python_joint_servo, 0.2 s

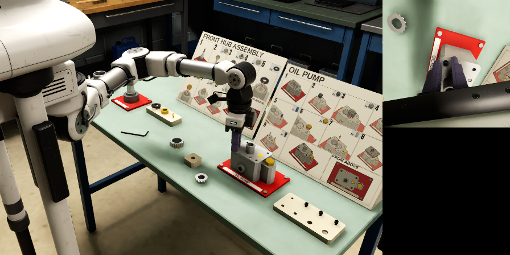R joints -26 92 83 109 86 96 162, 652 -227 93, 0 -1 -100, 91 41 0, 18. Torso joints 630. Base. Camera -131 -783 717, 62 59 -51, 69 -72 1
arm.servo_j([-0.453, 1.599, 1.445, 1.911, 1.501, 1.672, 2.822])
arm.gripper.move(0.018)
torso.move(0.630)
base.move(0.000, 0.000, 0.000)

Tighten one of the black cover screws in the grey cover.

arm.servo_j([-0.453, 1.599, 1.445, 1.911, 1.501, 1.672, 2.820])
arm.gripper.move(0.024)
